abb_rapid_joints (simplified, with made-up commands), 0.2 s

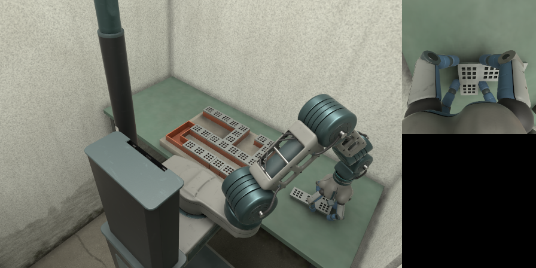R joints 88 -62 31 110 0 39 -76, 405 -329 23, 0 0 -100, 64 77 0, 67, tips 0 -41 156, 43 0 156, 0 45 157, -44 0 156. Torso joints 565. Base. Camera -361 -329 857, 59 47 -66, 66 -75 6
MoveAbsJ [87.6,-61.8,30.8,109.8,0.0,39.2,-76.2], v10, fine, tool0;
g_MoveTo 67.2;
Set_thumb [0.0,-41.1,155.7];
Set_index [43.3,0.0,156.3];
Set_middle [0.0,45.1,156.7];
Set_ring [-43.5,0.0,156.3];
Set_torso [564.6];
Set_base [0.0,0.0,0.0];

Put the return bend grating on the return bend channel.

MoveAbsJ [87.0,-63.5,24.1,112.9,0.1,42.8,-71.0], v200, fine, tool0;
g_MoveTo 52.5;
Set_thumb [0.0,-38.3,155.1];
Set_index [32.2,0.0,153.7];
Set_middle [0.0,31.4,153.4];
Set_ring [-32.2,0.0,153.6];
